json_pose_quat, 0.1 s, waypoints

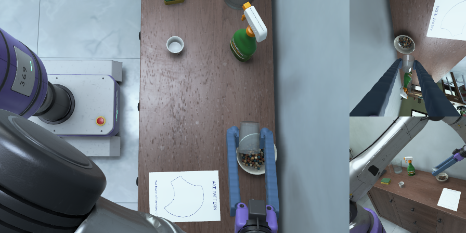R 776 -190 129, 15 64 -76, -99 6 -14, 54. Camera 573 -230 997, 0 11 -99, 100 0 1
{"arm": {"position": [0.776, -0.190, 0.129], "rotation": [0.296, -0.660, 0.665, 0.185], "gripper": 0.054}}

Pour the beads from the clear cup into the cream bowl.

{"arm": {"position": [0.756, -0.186, 0.131], "rotation": [0.233, -0.676, 0.687, 0.130], "gripper": 0.045}}
